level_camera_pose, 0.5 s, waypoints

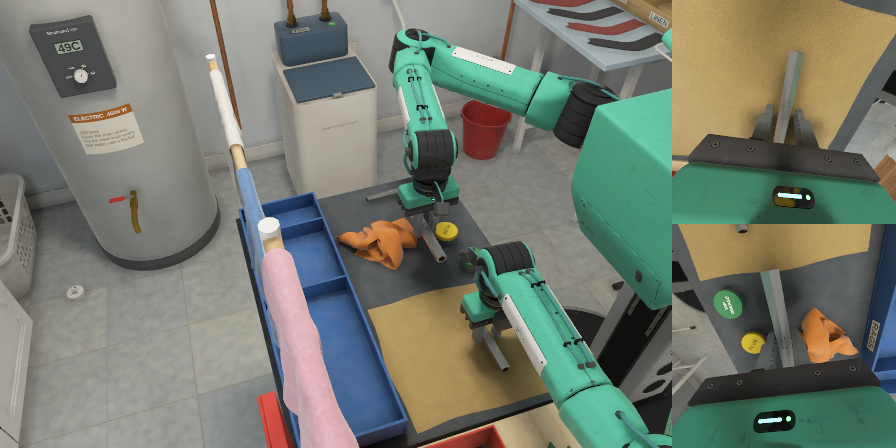R 149 818 780, 1 100 1, -96 1 -29, 21. L 250 904 575, 0 100 1, 96 0 29, 31. Base. Camera 923, -3 71 70, 100 5 0
R537705445501600501404501471021 L562726394500600501596500529031 B500500500

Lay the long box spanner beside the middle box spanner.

R537704445501600501404501471016 L569715383500600501596499529038
